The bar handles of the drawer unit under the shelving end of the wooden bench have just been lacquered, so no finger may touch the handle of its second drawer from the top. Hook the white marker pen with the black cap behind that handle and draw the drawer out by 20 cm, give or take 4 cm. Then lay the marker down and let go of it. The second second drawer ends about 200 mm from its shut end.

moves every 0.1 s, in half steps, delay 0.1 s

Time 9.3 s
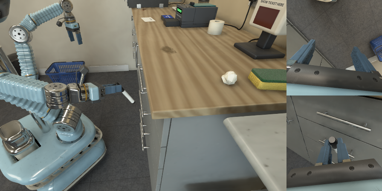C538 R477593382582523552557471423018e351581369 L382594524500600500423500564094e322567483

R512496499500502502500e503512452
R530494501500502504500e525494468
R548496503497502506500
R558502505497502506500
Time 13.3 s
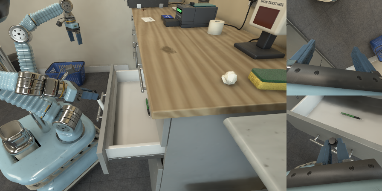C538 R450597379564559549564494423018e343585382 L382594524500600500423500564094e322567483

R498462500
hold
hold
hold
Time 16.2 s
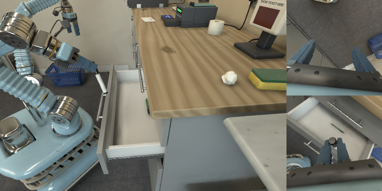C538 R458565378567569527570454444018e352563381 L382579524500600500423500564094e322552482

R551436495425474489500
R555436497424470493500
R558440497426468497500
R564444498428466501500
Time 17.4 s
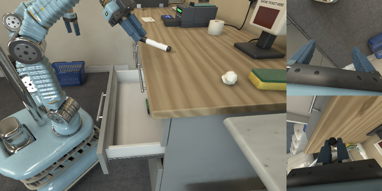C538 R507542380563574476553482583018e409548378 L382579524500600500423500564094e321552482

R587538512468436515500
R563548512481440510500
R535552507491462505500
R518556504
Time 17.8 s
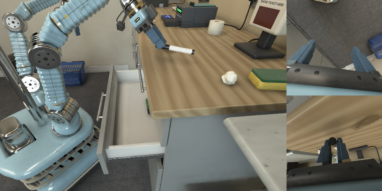C538 R521551382563576488518500598018e418549375 L382578523500600500423500564094e321552482

R506544501
R500528500
R498514498
hold
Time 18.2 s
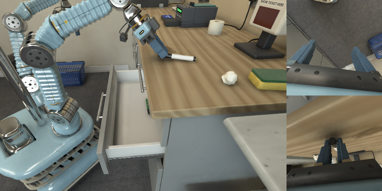C538 R522558382565575489517500599018e414549375 L382579524500600500423500564094e321552482

hold
hold
R498502498502500504540
R498502498502500504540
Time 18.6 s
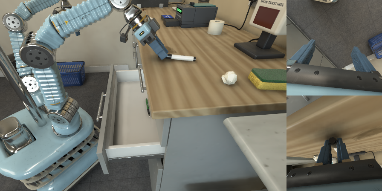C538 R523558382564576489517500599024e414549375 L382579524500600500423500564094e322552482

R498500498500502502536
hold
hold
hold
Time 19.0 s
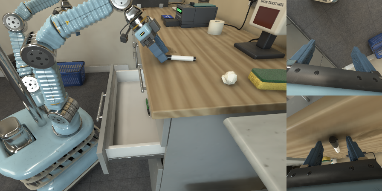C538 R523559382564576489518500598060e415549375 L382579523500600500423500564094e321552482

R498494500
R496488500
R492476499
R478458502
R461444506
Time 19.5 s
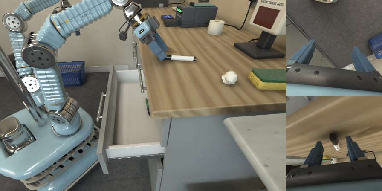C538 R521554382564576489518500598060e415549375 L382579523500600500423500564094e321552482

R447440509
R443444509
R449452507
R461462506
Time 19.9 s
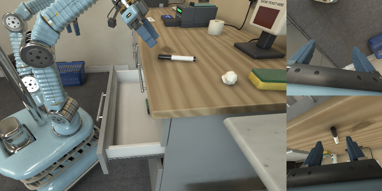C538 R510544384564576489518500598060e412548375 L382579523500600500423500564094e321552482

R478478504
hold
hold
hold
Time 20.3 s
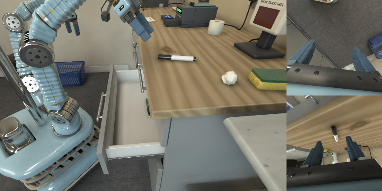C538 R508541385564576489518500598060e412548376 L382579524500600500423500564094e322552482

hold
hold
R498496498
hold
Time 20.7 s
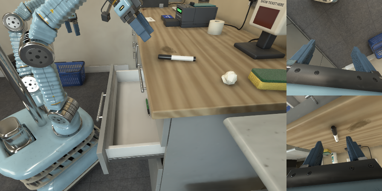C538 R508541385564576489518500598060e412548376 L382579524500600500423500564094e321552482

hold
hold
hold
hold
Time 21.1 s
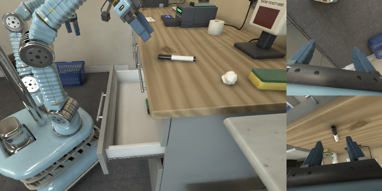C538 R508541385564576489518500598060e412548376 L382579523500600500423500564094e321552482

done
